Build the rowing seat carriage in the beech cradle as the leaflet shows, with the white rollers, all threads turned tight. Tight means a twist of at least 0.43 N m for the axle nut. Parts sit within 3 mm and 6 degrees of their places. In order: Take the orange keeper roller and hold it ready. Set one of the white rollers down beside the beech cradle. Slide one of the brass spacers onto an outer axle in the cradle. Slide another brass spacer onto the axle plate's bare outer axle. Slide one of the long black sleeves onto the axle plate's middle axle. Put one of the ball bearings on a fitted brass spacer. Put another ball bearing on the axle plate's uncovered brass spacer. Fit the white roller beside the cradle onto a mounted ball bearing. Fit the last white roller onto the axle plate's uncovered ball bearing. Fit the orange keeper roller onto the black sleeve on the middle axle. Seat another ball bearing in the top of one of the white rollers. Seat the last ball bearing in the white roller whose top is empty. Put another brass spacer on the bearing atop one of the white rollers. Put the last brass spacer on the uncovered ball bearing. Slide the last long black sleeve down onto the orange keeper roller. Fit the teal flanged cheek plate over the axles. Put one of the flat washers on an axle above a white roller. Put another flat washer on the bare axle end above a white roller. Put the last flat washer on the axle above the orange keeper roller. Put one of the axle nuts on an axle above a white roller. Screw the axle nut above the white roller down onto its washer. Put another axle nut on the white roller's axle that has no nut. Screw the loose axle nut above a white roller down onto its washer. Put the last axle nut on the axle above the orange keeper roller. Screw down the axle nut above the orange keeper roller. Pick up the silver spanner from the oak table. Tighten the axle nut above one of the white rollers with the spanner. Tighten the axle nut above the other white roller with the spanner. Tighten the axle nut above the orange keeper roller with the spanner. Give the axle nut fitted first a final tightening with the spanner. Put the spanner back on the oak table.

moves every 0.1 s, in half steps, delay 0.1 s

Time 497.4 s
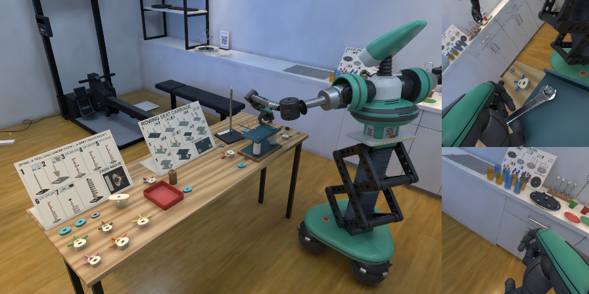C529 R758687786471594518553500585034t516513610i515580610m506544574r490540566l479539560e822625701 L572698685500600500411500455010t517471607i517435607m506457574r490460566l479461560e588639605

Li500501500
Li500502500
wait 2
L500500498
L504502494500496500500
L508506490500494500500
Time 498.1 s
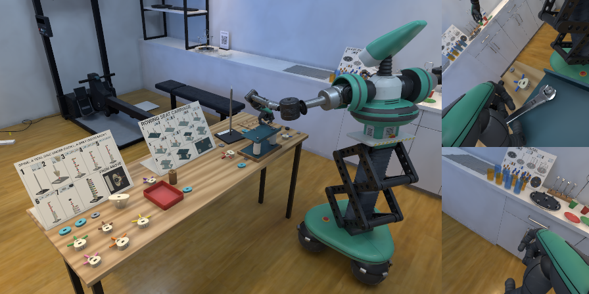C529 R758687786471594518553500585034t516513610i515580610m506544574r490540566l479539560e822625701 L572698684500600500411500455010t517471606i518435608m506457574r490460566l479461560e588640605

L507508486500492500500
L506506488500494500500
L504504492
L504504498
